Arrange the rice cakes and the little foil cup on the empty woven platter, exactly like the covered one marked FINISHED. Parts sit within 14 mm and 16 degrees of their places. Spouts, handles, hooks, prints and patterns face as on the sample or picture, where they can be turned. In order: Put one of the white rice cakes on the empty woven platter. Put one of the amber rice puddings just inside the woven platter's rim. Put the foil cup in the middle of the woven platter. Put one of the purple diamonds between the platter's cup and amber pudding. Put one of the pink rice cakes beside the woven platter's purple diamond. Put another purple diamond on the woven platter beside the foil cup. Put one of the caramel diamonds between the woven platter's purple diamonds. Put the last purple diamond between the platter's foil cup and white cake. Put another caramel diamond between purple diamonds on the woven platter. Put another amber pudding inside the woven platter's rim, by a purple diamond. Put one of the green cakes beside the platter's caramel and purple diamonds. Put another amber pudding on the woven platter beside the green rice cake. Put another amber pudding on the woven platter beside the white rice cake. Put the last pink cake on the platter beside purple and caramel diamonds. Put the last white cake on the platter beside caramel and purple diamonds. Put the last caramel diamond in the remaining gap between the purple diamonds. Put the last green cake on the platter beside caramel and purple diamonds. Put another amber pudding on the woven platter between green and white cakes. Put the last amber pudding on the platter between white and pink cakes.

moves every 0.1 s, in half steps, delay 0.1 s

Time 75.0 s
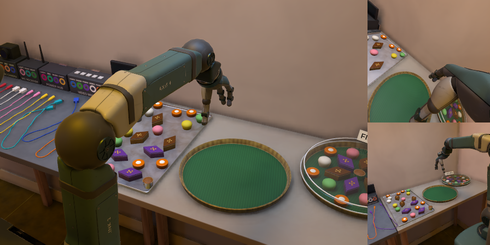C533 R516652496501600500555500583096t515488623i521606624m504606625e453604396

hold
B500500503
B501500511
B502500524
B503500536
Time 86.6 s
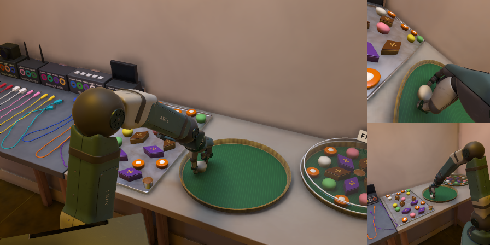C533 R507711511497600503560500580027t515517625i516576625m506543572e454608424

hold
hold
R500488500
R499476498
R499464498
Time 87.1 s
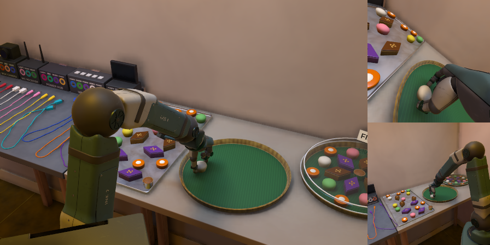C533 R507709511497600503560500580027t515517625i516576625m506543574e454607424

R496458501t500498500i500502500
R477456507501500504500
R450458510505500507500
R420470515508498510500
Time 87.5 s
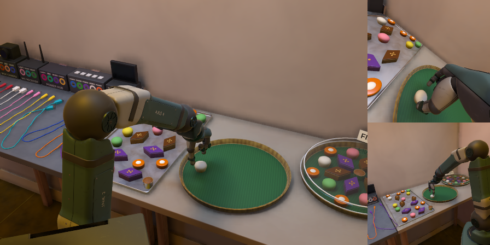C533 R504701512495600504560500580030t515516625i516578625m506543574e451606420

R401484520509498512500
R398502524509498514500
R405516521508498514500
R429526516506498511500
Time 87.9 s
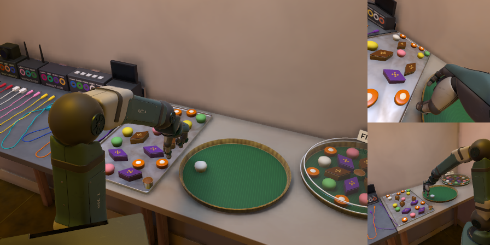C533 R485698516487599510559500581030t515515625i516578625m506543574e446605415

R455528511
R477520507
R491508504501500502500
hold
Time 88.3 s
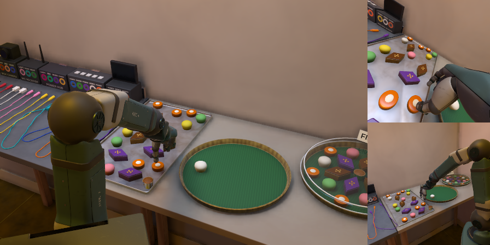C533 R477703518484598512558500582030t515515625i516578625m506543574e446605416

hold
R493492494500498500500
R486484486
R475486473500496500500
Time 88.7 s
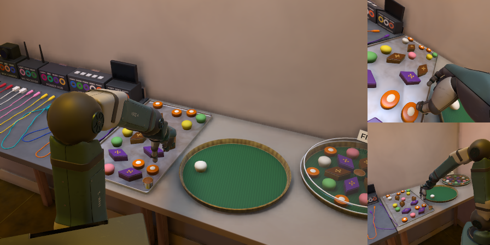C533 R476702517483598512557500582030t515515625i516578625m506543574e445605415

R466496466500494500500
R469508469
R480514480500496500500
R490512491
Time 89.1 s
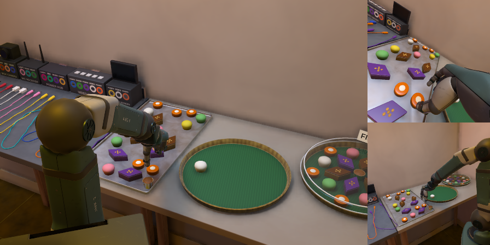C533 R470702511483598511555500583030t515515625i516578625m506543574e442604408

R495504498
hold
hold
R501514502
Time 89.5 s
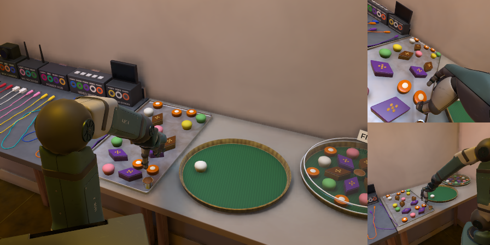C533 R469703510483598511554500584030t515515625i516578625m506543574e442604408

R501528502
R501536502
R500532500t500506500i500495500
R499524498
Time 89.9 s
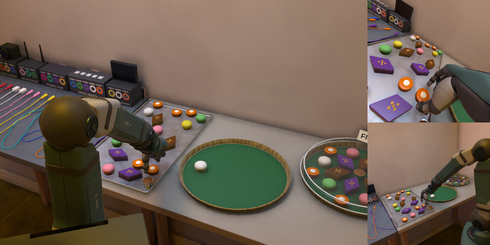C533 R469708510483598511554500584030t515515625i516578625m506543574e443604411

R500514500i500495500
R502508499t500505500i500495500
Rt500504500
Rt500500499i499500500
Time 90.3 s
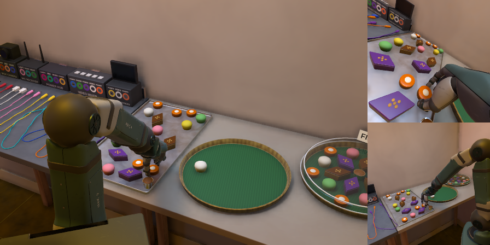C533 R469711510483598511554500584021t515522625i516572625m506543574e444605413

Rt500503499i500497499m500500499
Rm500500497
Rt500504500i500496500
R500498500i500497500m500500497
R500490500m500500497
R500478500t500504499i501496499
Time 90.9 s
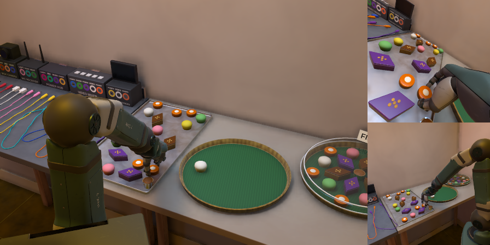C533 R469711510483598511554500584019t515523624i515571625m506543571e444605413

R500462500
R503454497500502500500
R522456485500508500500
R546464468500514500500
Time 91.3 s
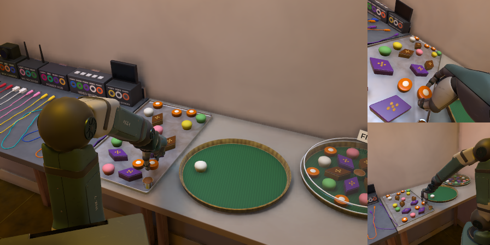C533 R469704510483598511555500584018t515523624i516570625m506543569e443604409

R570472452500522500500
R584482440500528500500
R595490434498530501500
R599494433498530501500
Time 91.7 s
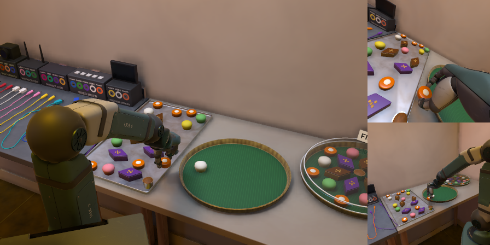C533 R484698500485598514568500573018t515523624i516570625m506543569e439604400

R599498433499532498500
R598502431499532498500
R600504430499532498500
R600508430497532499500
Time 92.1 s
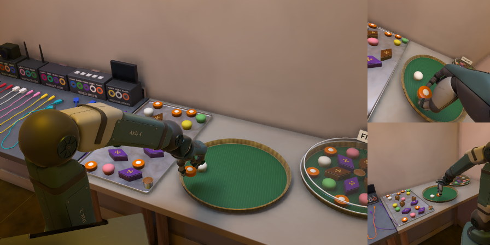C533 R500698489488598517581500559018t515524624i516570625m506543569e437604399

R595514434497528499500
R584518440499526498500
R565522452499520498500
R543522467499512498500
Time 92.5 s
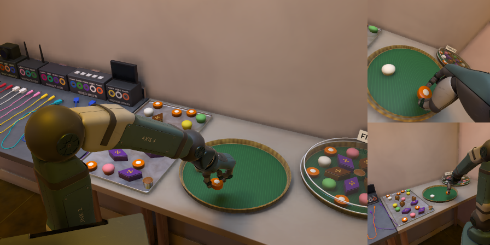C533 R518700476491598519591500541018t515524624i516570625m506543569e440604403

R523516481499506498500
hold
R505502496
hold
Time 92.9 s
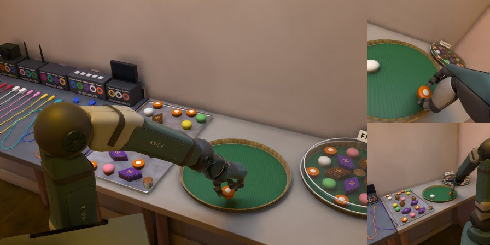C533 R524703472493598519593500536018t515524624i516570625m506543569e442604405

R502502499
R499512498
R501526497
R502534499
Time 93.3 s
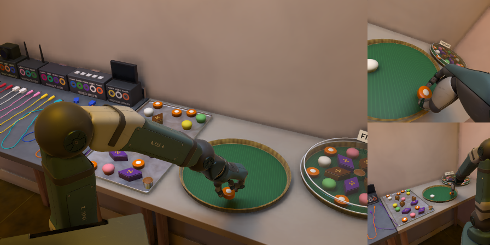C533 R524704472493598519593500536018t515524624i516570625m506543569e443604405

R500532500
R500522500
R500514500i500497500
R500508500t500501500i500499500
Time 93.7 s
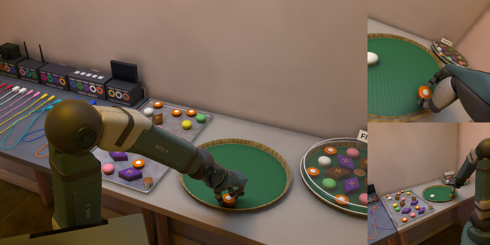C533 R524710472493598519593500536018t515524624i516570625m506543569e446604408

Rt500499500i500501500
Rt500497500i500504500
Rt500495500i500505500
hold
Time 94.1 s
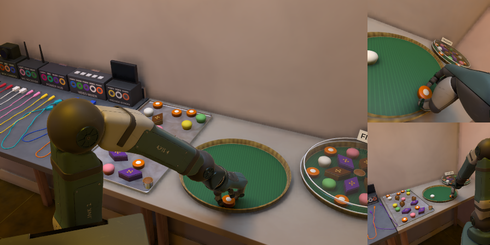C533 R524711472493598519593500536021t515522624i516572625m506543569e447604408

Rt500497500m500500502
Rt500498500i500501500m500500504
Ri499501500m500500504
Rm500500503
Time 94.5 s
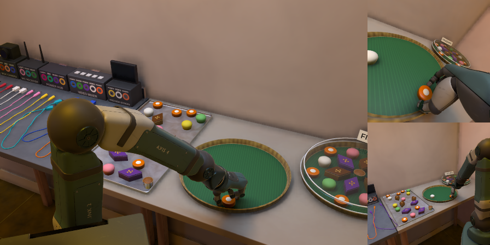C533 R524711472493598519593500536026t515518624i516575625m506543571e447604408

hold
Ri500501500m500501501
hold
Rm500500501
R500488500
R500476500
R500462500
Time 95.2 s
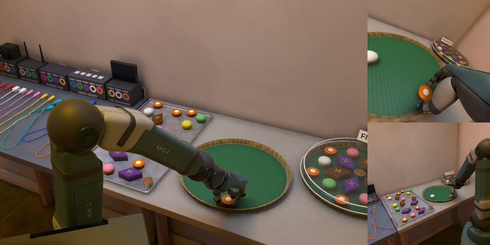C533 R524711472493598519593500536027t515518624i515577625m506543574e447604408

R496454501
R476456509496492501500t500504500i500496500m500500498
R452464520492482501500t500500501i500500501m500501500
R430472531489472500500t500504500i500496500m500500499
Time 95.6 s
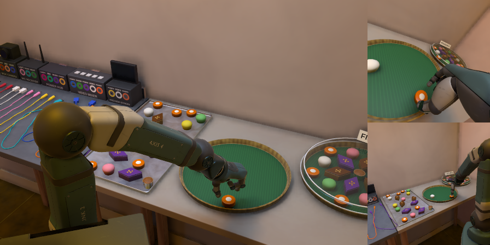C533 R522702472492598518593500538026t515518624i515576625m506543574e441604404

R419480535489466500500t500499500i500500499m500500501
R412490538489464500500i500500499
R412496540489464500500
R412498540489462500500
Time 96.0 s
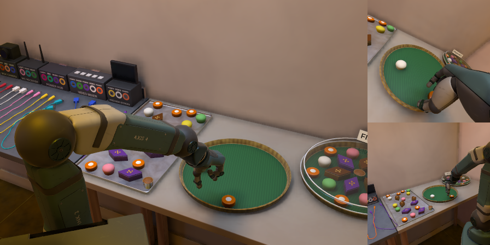C533 R507698478490599509582503557024t515519624i515574625m506543574e436604399

R412500538491462499500
R412502538491462499500
R413504537493462498500
R416506538493462498500
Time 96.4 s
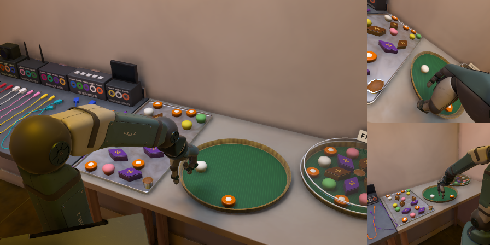C533 R491698485490600499564507576026t515519624i515575625m506543574e435605395

R415508536493464498500
R418512533493466498500
R424516531495468498500
R441520524495474498500
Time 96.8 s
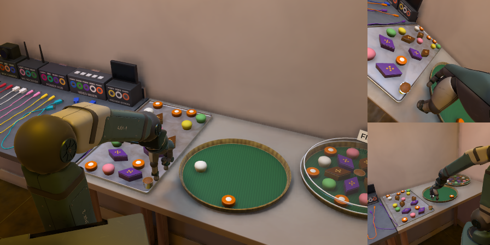C533 R473699492494599491540511591026t515519624i515575625m506543574e438604396

R458522518497482499500
R476516509
hold
hold
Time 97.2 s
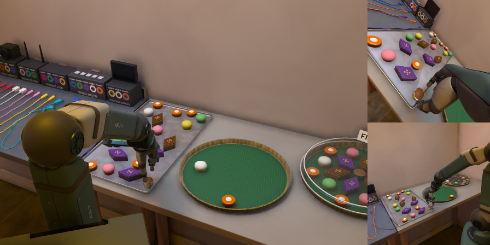C533 R467703494497599488530512595026t515519624i515575625m506543574e439604399

hold
hold
hold
R498514501
R498526501
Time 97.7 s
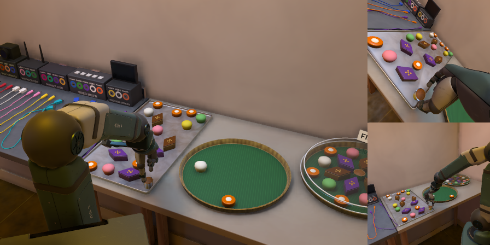C533 R466703494496599489531512594026t515519624i515575625m506543574e439604399

R501530502
R500526500t500505500i500496500
R500520500
R500514500
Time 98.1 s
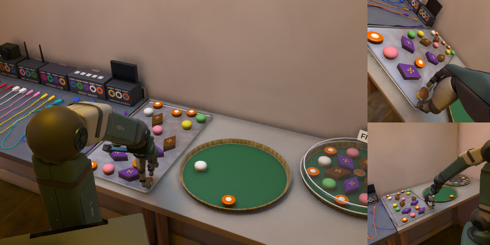C533 R466708495496599489531512594024t515519624i515574625m506543574e440604402

Rt500504500i500497500
R500502500i500497500
Rt500504500i500497500
Rt500504500i500497500
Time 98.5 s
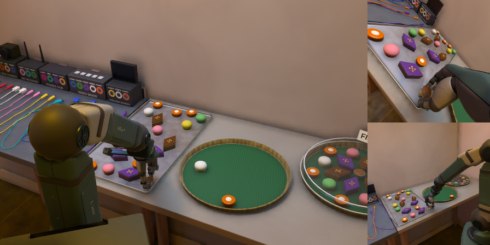C533 R466710495496599489531512594017t515525624i515570625m506543574e441604403

Rt500502499i500499500m500500499
Ri500498500m500500497
Rt500503499i500497499
R500490500m500500497
R500478500i500497500
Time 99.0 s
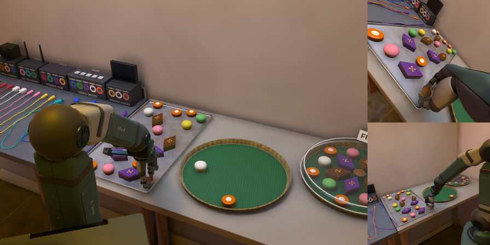C533 R466710495496599489531512594016t515526624i515570625m506544572e441604403

R500462500m500500498
R504454500
R527456503498506501500
R557462509498514501500
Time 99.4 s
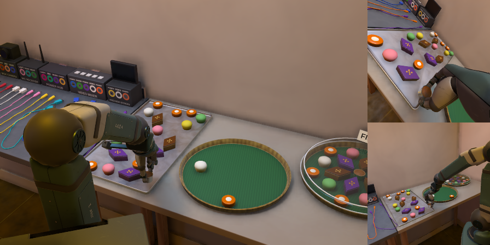C533 R466703495496599489531512594015t515526624i515570626m506544569e439604399

R585474515500522500500
R604484516500526500500
R614490514500526500500
R617494516499524498500
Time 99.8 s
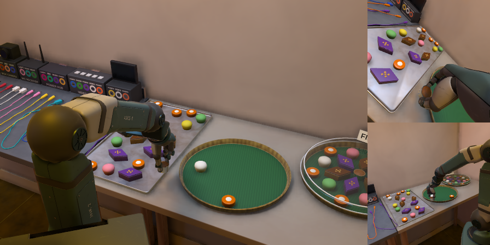C533 R481697497494599489543513589015t515526624i515569626m507543569e441604404

R619498515501522497500
R619502515501522497500
R618506513500520500500
R616508514500518500500
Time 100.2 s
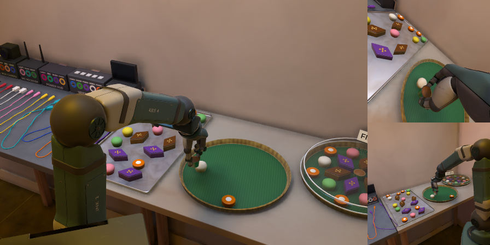C533 R504697501492599490557513581015t515526624i515569626m507543569e448605414

R609512512501516497500
R600516511501514497500
R576522508501510497500
R551524504500506500500
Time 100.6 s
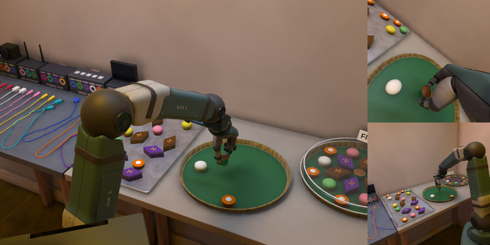C533 R526699504491599491566513574015t515526624i515569626m506543569e459609424

R523516500
hold
R502500499501500497500
hold
